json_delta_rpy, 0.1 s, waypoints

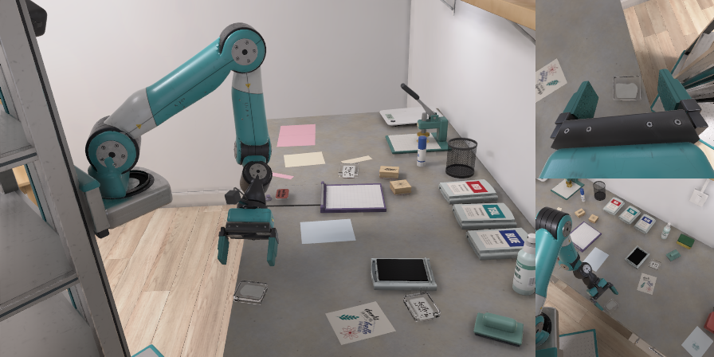R 334 -399 90, -64 -51 -57, -62 78 0, 94. Camera -145 -1087 686, 56 70 -45, 74 -66 -9

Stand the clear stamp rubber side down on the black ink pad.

{"arm": {"position": {"x": 1.5, "y": -1.2, "z": -2.1}, "rotation": {"roll": 0.0, "pitch": 0.4, "yaw": 0.0}, "grip": 0.93}}
